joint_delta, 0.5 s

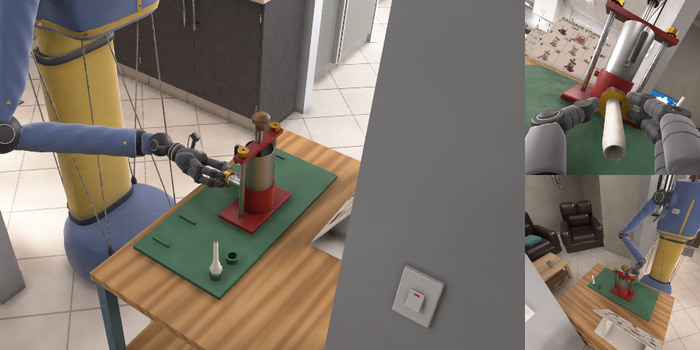R joints 17 39 -74 104 68 -19 95, 739 -201 933, 100 -1 1, -2 -93 36, 41, tips 0 -32 176, 15 32 178, -15 31 178. Torso joints 893. Base. Camera 1561 -1261 2030, -42 65 -63, 82 58 5

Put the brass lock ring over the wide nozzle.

R505495504488493501504485t500517495i500485496m500486496 B500500500
